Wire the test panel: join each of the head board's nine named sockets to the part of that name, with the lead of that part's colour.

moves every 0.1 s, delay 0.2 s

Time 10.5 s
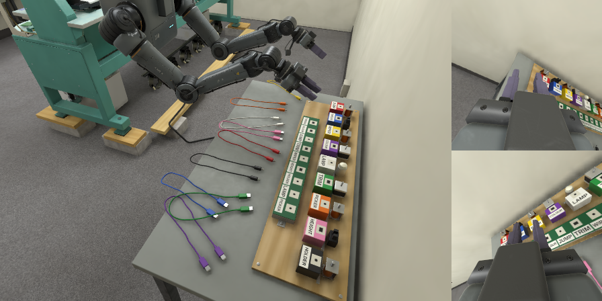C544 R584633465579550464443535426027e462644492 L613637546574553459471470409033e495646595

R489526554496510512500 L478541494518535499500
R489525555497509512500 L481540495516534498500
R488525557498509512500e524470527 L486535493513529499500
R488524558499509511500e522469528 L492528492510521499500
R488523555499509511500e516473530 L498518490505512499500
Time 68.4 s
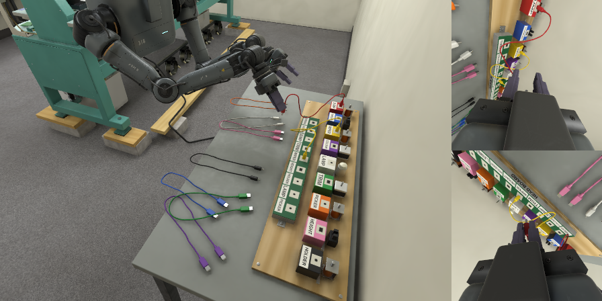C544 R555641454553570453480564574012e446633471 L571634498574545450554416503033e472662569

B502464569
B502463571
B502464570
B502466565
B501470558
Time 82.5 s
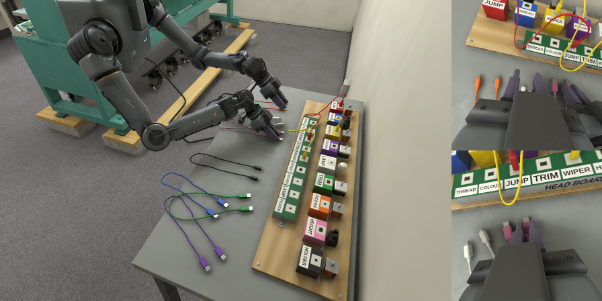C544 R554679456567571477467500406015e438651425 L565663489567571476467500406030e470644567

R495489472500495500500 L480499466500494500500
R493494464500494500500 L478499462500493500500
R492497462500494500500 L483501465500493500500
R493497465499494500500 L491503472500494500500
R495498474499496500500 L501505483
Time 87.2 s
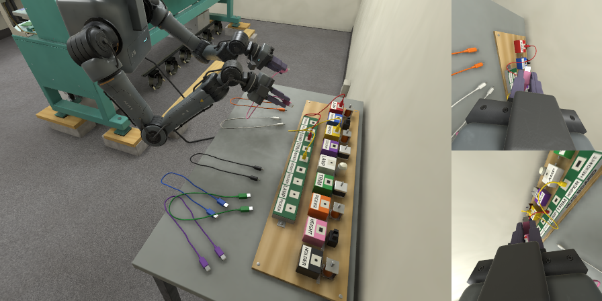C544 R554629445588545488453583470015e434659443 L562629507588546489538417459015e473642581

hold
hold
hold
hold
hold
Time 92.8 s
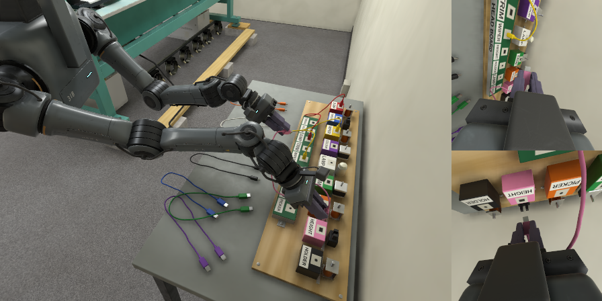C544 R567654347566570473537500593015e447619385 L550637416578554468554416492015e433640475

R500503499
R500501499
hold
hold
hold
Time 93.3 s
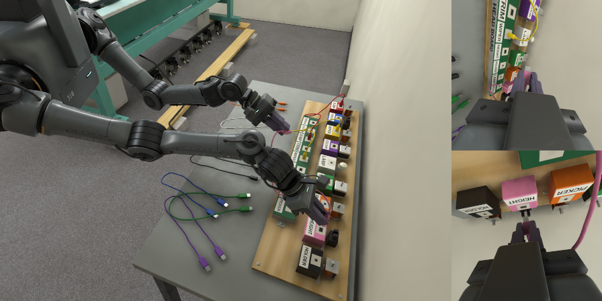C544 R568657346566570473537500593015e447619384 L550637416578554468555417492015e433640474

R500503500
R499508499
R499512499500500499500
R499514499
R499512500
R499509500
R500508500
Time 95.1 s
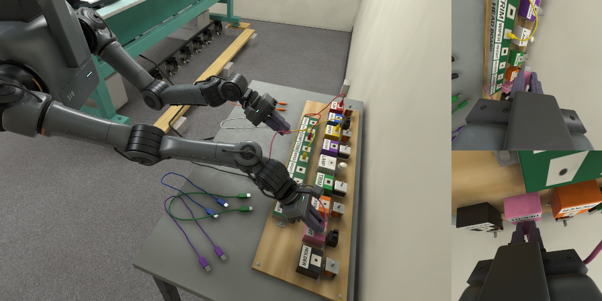C544 R567667346567569473538500593015e445622384 L550637416578554468555417492015e433640474

R493527503
hold
hold
R494519502502500504500
R496512502
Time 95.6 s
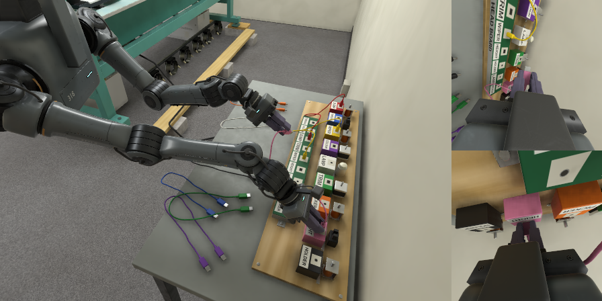C544 R567667346567569473538500593015e445623385 L551637416578554468555417492015e433640474

R497505501501500502500
R499498500
R499497500501500501500
hold
R499497500500500500500
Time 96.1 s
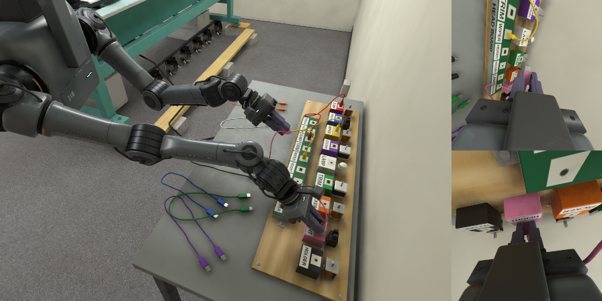C544 R567667346567570473538499593015e446621384 L550637416578554468555417492015e433640474

hold
R499497500500500500518
hold
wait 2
R499500501
hold
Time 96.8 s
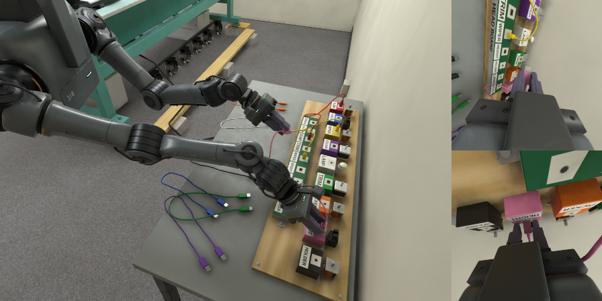C544 R567666345567569473538499593033e446621384 L550637416578554468555417492015e433640474

hold
R500501500
hold
R500501500
hold
R497497501
R492492503e493513508
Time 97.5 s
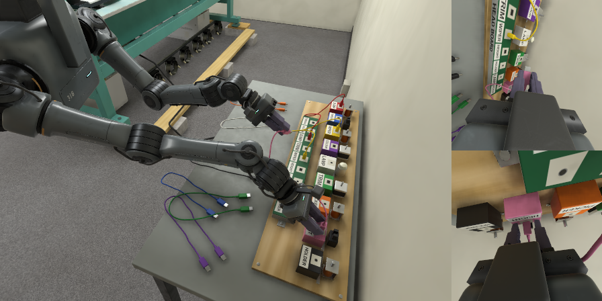C544 R567666346567570473538499593033e446621384 L550637416578554468555417492015e433640474

R484485508498498500500
R478479513496495500500
R472475520490487501500 L499500502500499500500
R469473526482478501500 L500501503499498501500
R466473534474470500500e462543506 L498502508498495503500
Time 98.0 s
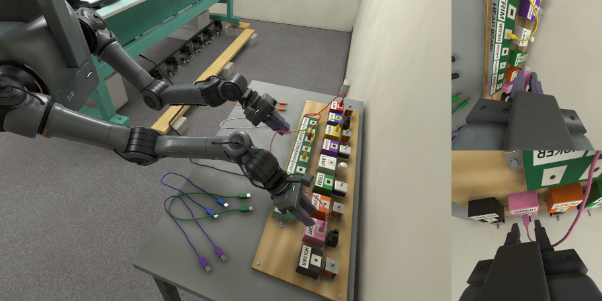C544 R557657351569568475528507596033e438633393 L550637417578554469555417492015e433640474

R464474539468465500500e458544496 L497503513497492505500
R463474541464464499500e457540489 L496504518496488507500
R465473541464464497500e459534485 L496504522495486508500
R467475538466467496500 L496503523494485509500
R470479534469472496500 L496504523494484509500
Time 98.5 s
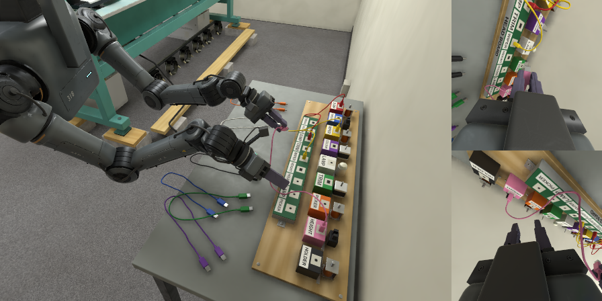C544 R537641372583554487472562574033e416655390 L548639425577561479563423508015e433640476

R479484525477480496500 L496503522495485508500
R488490515486488497500 L497503519496487507500
R495495507493494498500 L498502513497491505500
L499502508498494503500
L500501504
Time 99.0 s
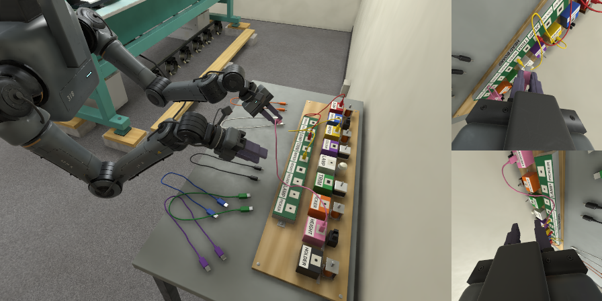C544 R527634384589545496459584534033e406662385 L546641435571570491568434532015e436639479

hold
L500500500
hold
hold
B500500499
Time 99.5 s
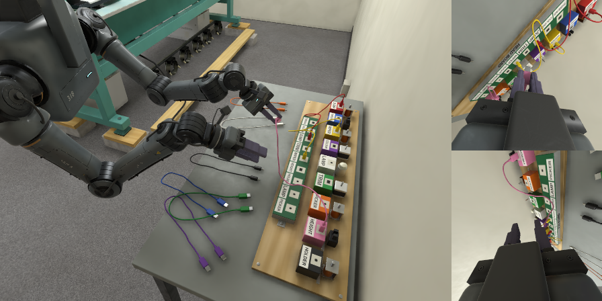C544 R527634384589545497459584534033e405662385 L546641437571570492568435534015e437638479

B499495490
B496484474
B493474458
B492469448
B492469447
B493474457
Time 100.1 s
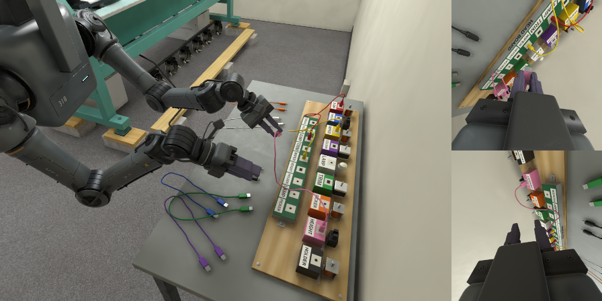C544 R516634355588545486463585539033e396662370 L541641405569570484572435526015e438638461

B495484474
hold
hold
hold
hold
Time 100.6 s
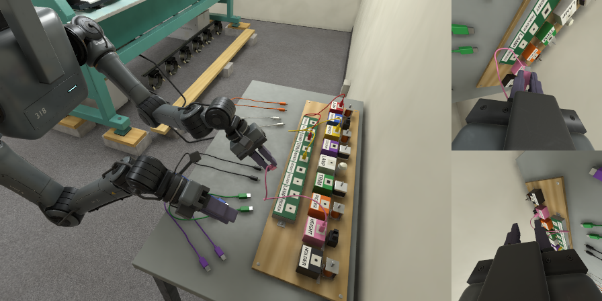C544 R505634335587545479466584542033e387662361 L535641382568570478574435519015e436638447

hold
hold
hold
R500500501496498501500 L505501504496496501500
R500500499491496502500 L511503508491492503500
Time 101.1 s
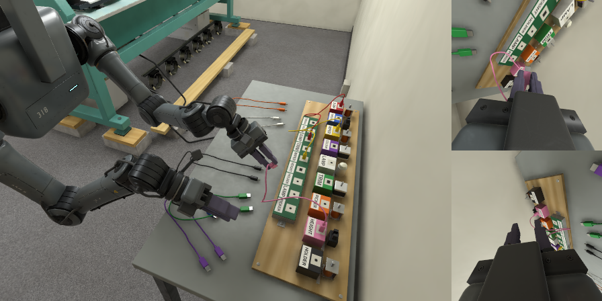C544 R506634335587545479466584542033e387662361 L535641383568570478574435519015e436638447

R500500499485492504500 L520507515484485506500
R500500500479488506500 L528509521478478508500
R500500500474486507500 L534510526473474509500e502491490
R500500500471485507500 L537511528471472510500e508489498
R500500501470484507500 L536513529472473510500e511485498
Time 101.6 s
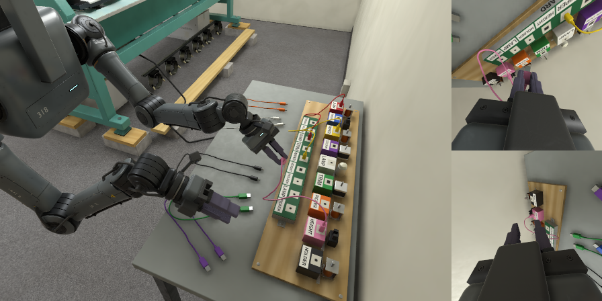C544 R505634335586545478455589505033e385662351 L548645392566571476567459562015e436635441

R501499501470484507500 L533515527475476509500e511483496
R500499500471485508500 L527519521482482507500
R500500500471485508500 L521522516489489504500
R500500500473485507500 L514522511495495501500
R500500500476487506500 L508520507
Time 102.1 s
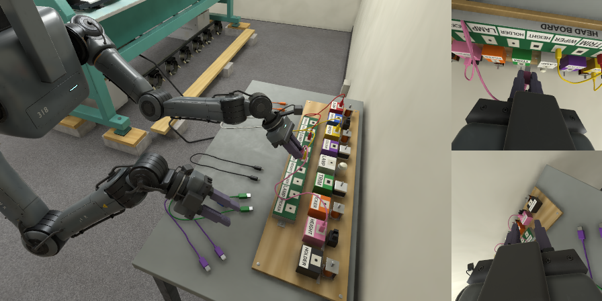C544 R505634335586545478451566443033e383659335 L564655405565571473539499592015e442627441

R500500500483491504500 L504513503500499500500
R500500500490494503500 L502507501
R500500500495497502500
hold
hold
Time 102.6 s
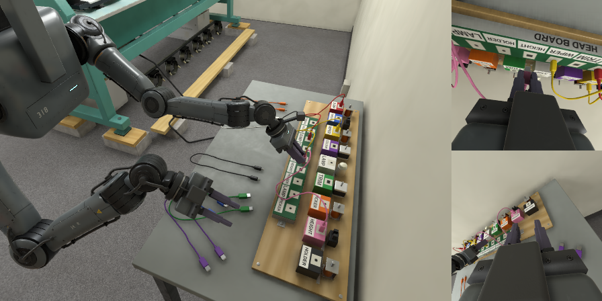C544 R505634335586545478458542420033e383656329 L566661407566570473537500593015e443626442

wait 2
L499504500
L499508500
L499512500500501500500
L499513501
L500512501
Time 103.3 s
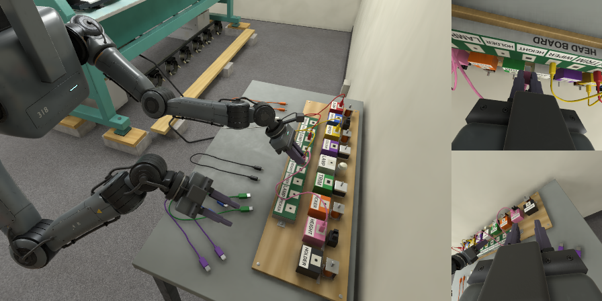C544 R505634335586546478457542420033e383656329 L566664407566570473538500593015e443627442

L500510500
L500508500
L499508501
hold
L499506501
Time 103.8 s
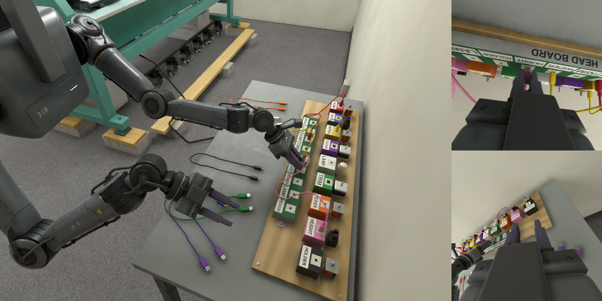C544 R505634335586545478457543420033e383656329 L566668407566570472538500592015e442628443

hold
hold
hold
L499507501
L498511501
L497517502501500502500
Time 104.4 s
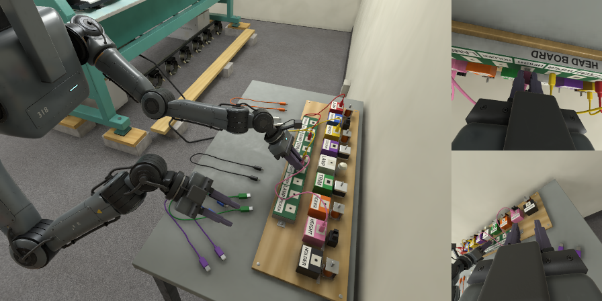C544 R505634335586545478457542420033e383656329 L566669407566570472538500592015e442628443

L495524502502500504500
L494527503502499505500
L493527503502499505500
hold
L492526503
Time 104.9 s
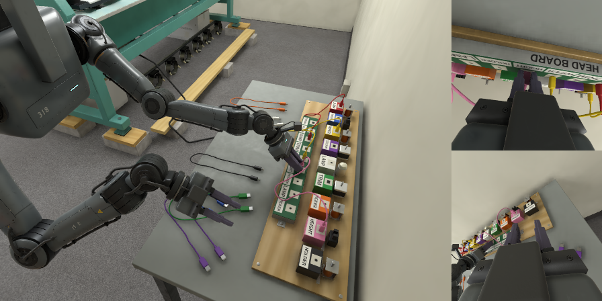C544 R506634335586545478458543420033e383656329 L566671407566570473538500592015e442629443

hold
hold
L494519503501500505500
L495512502501500504500
L497505501501499502500e504498504
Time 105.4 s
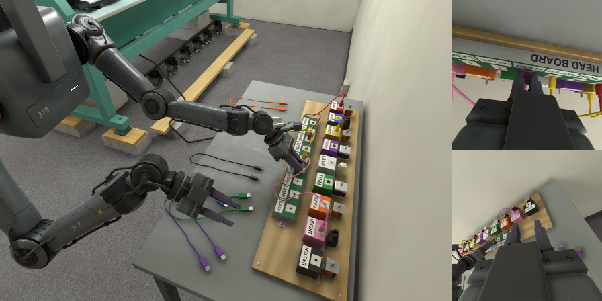C544 R506634335586545478458543420033e383656329 L566671407566569472538500592015e442629443

L499499501500499501500
L499497501
hold
hold
L499497501500500500518
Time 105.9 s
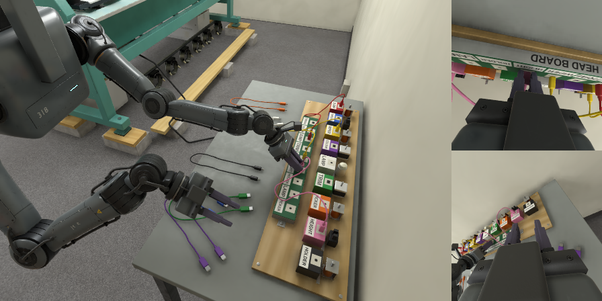C544 R505634335586545478457542420033e383656329 L566671407566570473538500593015e443628444

hold
L499498501
hold
hold
hold
hold
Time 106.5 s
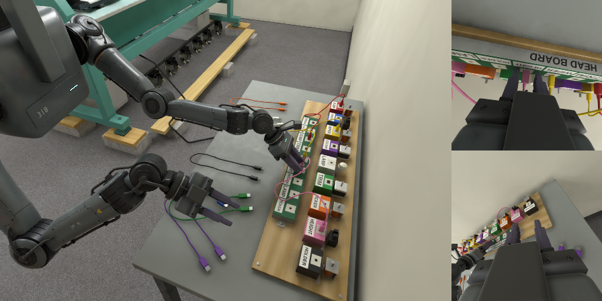C544 R505634335586546478457543420033e383656329 L566670407566570473538500593033e442629444

L500501500
hold
L500501500
L498499501
L495495502
L488489504
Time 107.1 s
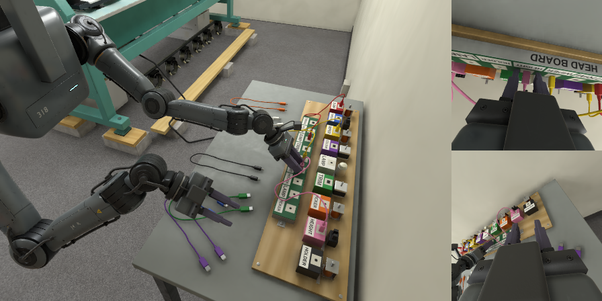C544 R505634335586546478457543420033e383656329 L566670407566570473538500593033e442629444

L481481508
L474475511501501500500
L468472513
R501501502 L468473514505505498500
R502501505499500500500 L472478512512512494500e485525517
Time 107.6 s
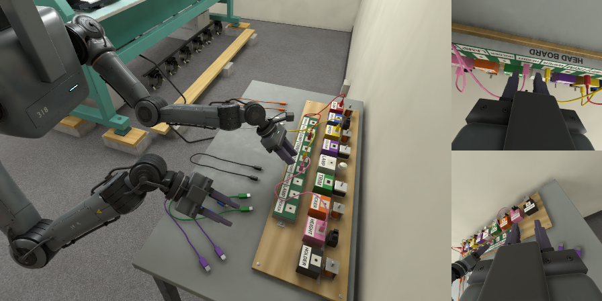C544 R505634335586546478457543420033e383656329 L556661411566570473539499592033e431639441

R503502510497499501500e504493488 L478484509520521490500e490523525
R505504516495498502500 L485491506528529486500
R507506521494498503500 L491494503533533483500
R508507524494498504500 L493496503535534482500
R508507525493498504500 L493496503536535482500
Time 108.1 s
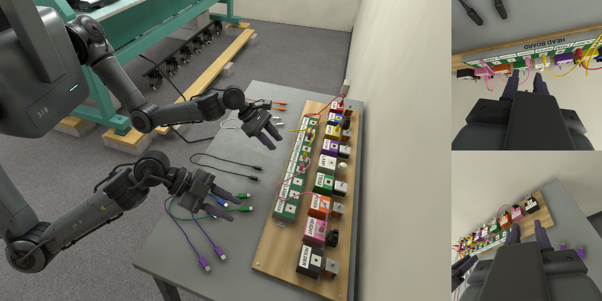C544 R507636341586546477458537417033e386652323 L543651416569567473565461565033e426651454

R508508526493498504500 L493497503536535483500
R508508526493498504500 L493497502536533483500e504506532
R508507526493497504500 L493496502537533482500e506503535
R508507526494497504500 L493496503537532482500e507500534
R508507527494497504500 L493496503537532482500e509497535
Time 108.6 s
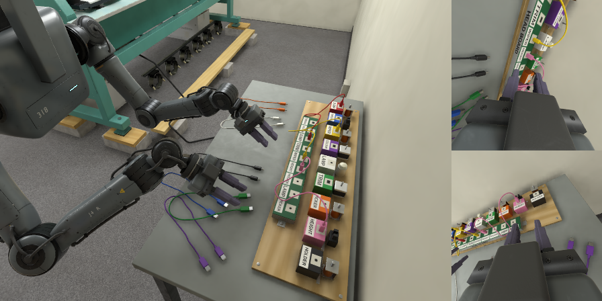C544 R512640355583549474459522411033e397643321 L539649417573563472557422475033e427655471

R507507527493497505500 L493496503538531482500
R508507526493498505500 L494496502538531481500
R508507525494498504500 L494496502537529482500
R507507523495497504500 L494497503534526484500
R505506518496498503500 L495497502528520488500
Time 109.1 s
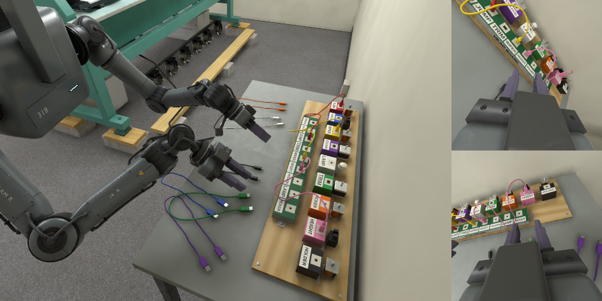C544 R516644369580552471462507408033e408637327 L535647419577557471496459409033e434650493

R503503512497499502500 L496499501519513492500
R502501506 L498499499510508495500
hold
hold
R500500500500499500500 L500500500
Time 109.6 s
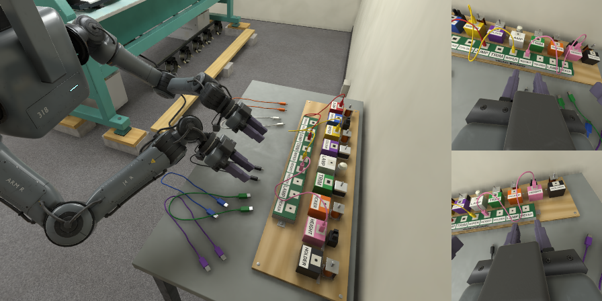C544 R518646377579554470464500407033e412635331 L533646419579554471465500406033e437644502

hold
hold
R498506503501500503494 L497506499501500502494
R496513506502500506500 L494514497502500505500e499503493
R494523511503500509500 L490525496503500509500e497506486
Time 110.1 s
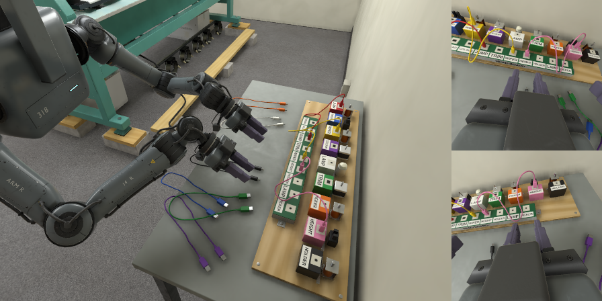C544 R518646377579555471465500406033e411636332 L533646419579554471465500406033e437645501

R493529513504500511500 L489532494504500511500
R497528510504500510500 L493533493504500510500
R502524506503500507500 L498528493503500508500
R506515502501500504500 L504518495502500505500
R507508499 L507509496
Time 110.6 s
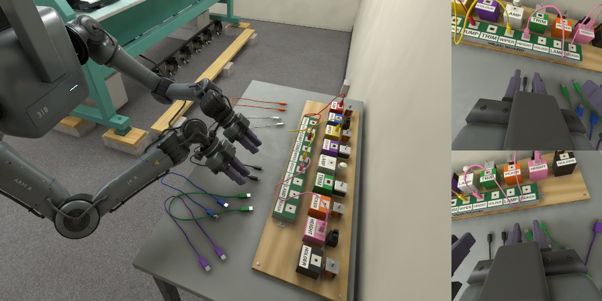C544 R516660382568569475465500406027e409644343 L528661416568568474465500406027e436648493

R505503498 L506504498
R502501499
hold
hold
hold
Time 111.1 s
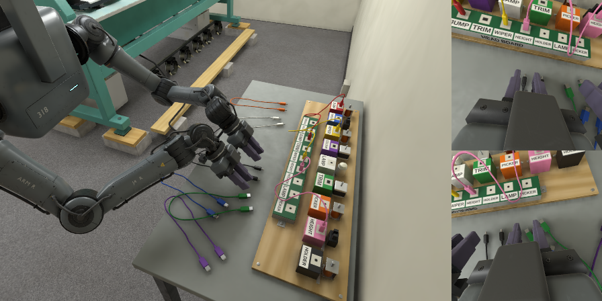C544 R518663382566571475465500406027e409643345 L531665415566571475465500406027e437647491

L500506500
L500513500500499500500
L501521500
L501526499
L500524499
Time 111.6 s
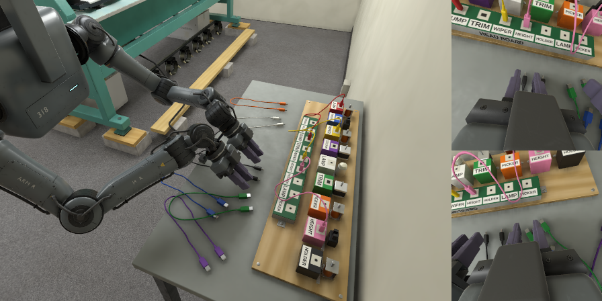C544 R518663382566571475465500406027e409643345 L531671415566571476466500406027e437647493

L500519500
L500513500
L500508500
hold
hold
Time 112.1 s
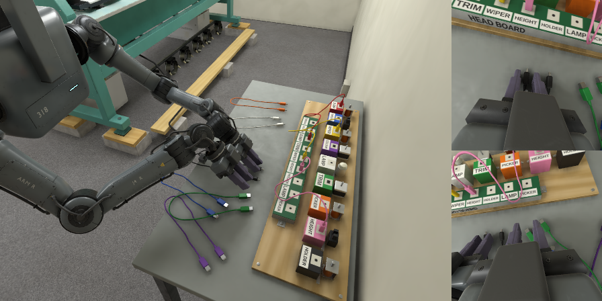C544 R518663382566571475465500406027e409643345 L531680415567571476466500406027e436647495

L500502500500500500473
hold
hold
hold
hold
hold
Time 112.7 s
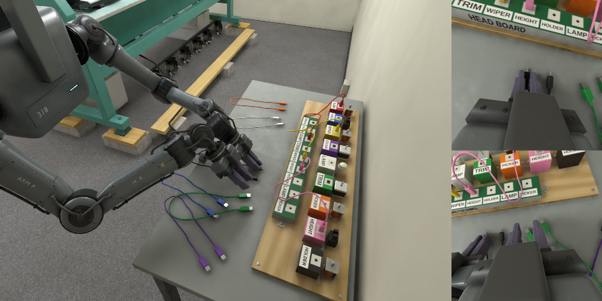C544 R518663382566571475465500406027e409643345 L531680415567570476466500406012e436647495

L500501499
R500500501 L500497500
R501500504 L501492503
R502499513 L505486513
R504499524 L509485525e501497510
R506499535 L513489536e501495516
R507499541 L515493541
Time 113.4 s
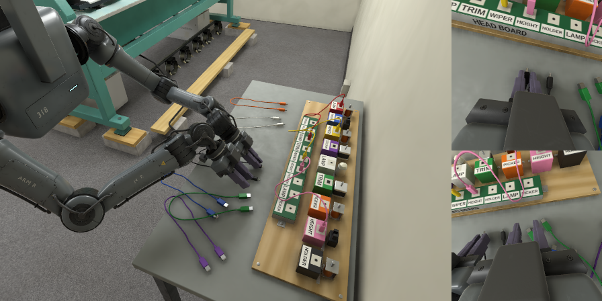C544 R519663386566571475465500406027e412642348 L532676418567570476466500406012e436647497

R509501534500499500500 L512496533
R511504522 L507498520
R511506508 L503499508
R510507500
R506505498
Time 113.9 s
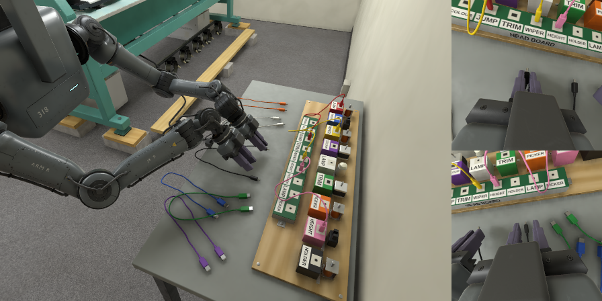C544 R524664403566571476466499406027e418636360 L538673435566571476466500406012e435645504

R503501499
R501500500
hold
hold
R500506499
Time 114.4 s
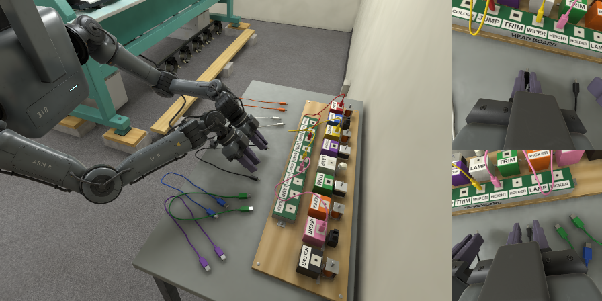C544 R526665402566571476466500406027e418636361 L538673435567571476466500406012e435645504

R501513499
R501521500500501500500
R501526501
R501524501501501500500 L500500501
R501519500
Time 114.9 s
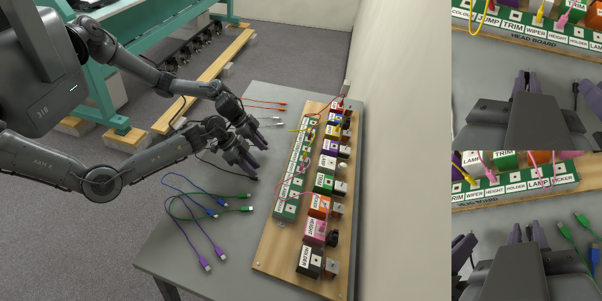C544 R527674402566571475465500406027e417637362 L538673435567571476466500406012e435645504

R500513500500500500500
R500507500500500500473
R500503501
hold
hold
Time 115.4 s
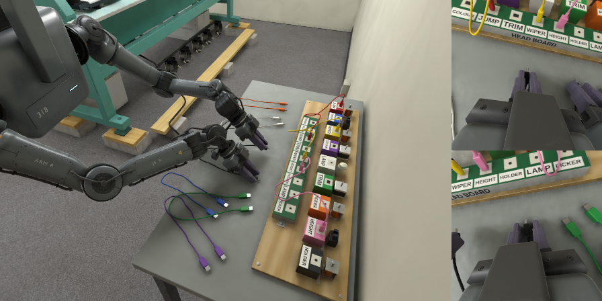C544 R527680402566571475465500406025e417638364 L538673435567571476466500406012e435645504

R500502500
hold
R500501500
R500498500 L500498500
R500492500 L500496500500499500500
R500481499500501499500 L500490500498497500500
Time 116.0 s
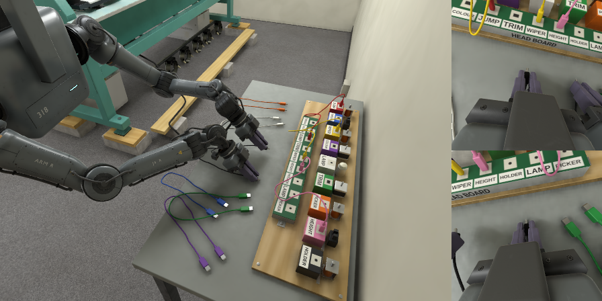C544 R527680402566571475465500406012e417638364 L538673435567571476466500406012e435645504

R500472496501502498500 L500482499495495500500
R498466490504504496500 L498470498489490499500
R496463483507507492500 L497459498483483498500
R494460477511510489500e496502470 L495453496476478498500
R493459472514512487500 L495451496471475498500
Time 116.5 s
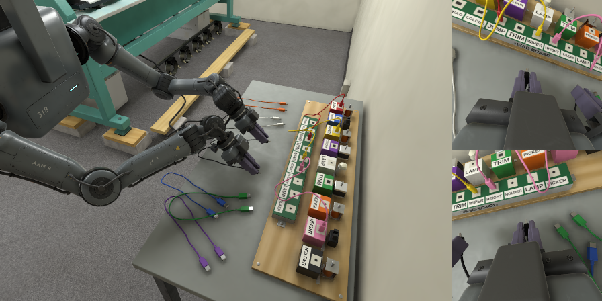C544 R526664398569568475459509409012e417638357 L537659435572565476482484403012e434648501

R493459470517514485500 L496455497468474499500
R493462472520515485500 L497460498466475500500e492508488
R493464473524516484500 L497466498467477501500e494506491
R493466474527517483500 L497471499470480501500e496504493
R494470475526516485500 L498480499478486500500e498502497
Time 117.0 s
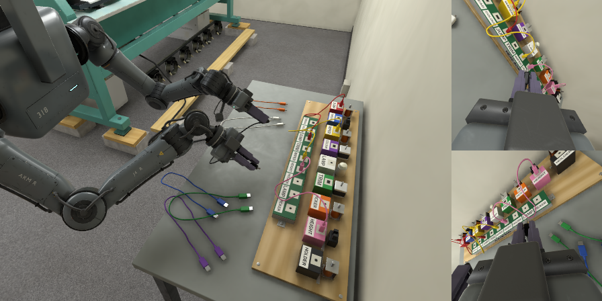C544 R522642382580555477446552434012e412640342 L535635433583551478524431432012e429654492

R495474478524514487500 L499487499486492500500
R497482485518510490500 L500494500494497500500
R498488491511506494500 L500498500498499500500
R499495496505503497500 L500500500
hold
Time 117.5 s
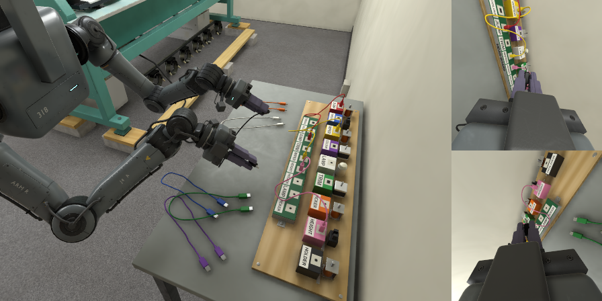C544 R519629372586546479450582473012e408643339 L534629433586546478533417455012e428655490

hold
R500500500500500500500
hold
R500500500 B500500501
B500500511
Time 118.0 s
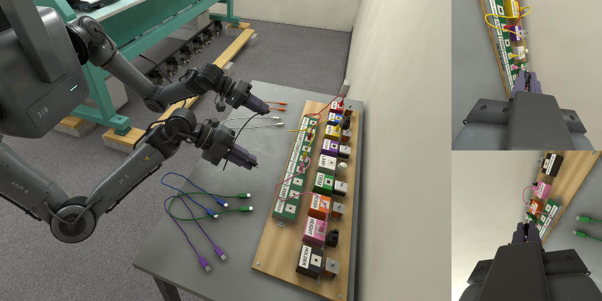C544 R519629372587545479450583475012e407643339 L534629432586546478533417455012e428655490

B500501528
B499501544
B499501553
B499501552
B500500541
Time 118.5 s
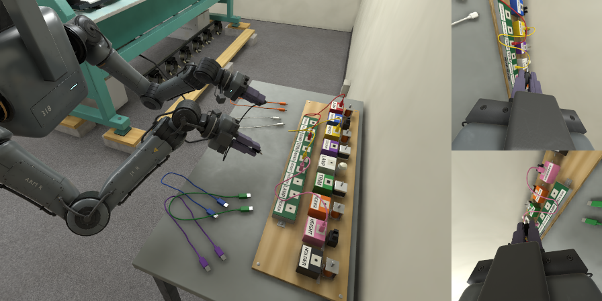C544 R524629393588545489454583469012e417643346 L532629455588546489538417459012e419655499

B500500523
hold
hold
hold
hold
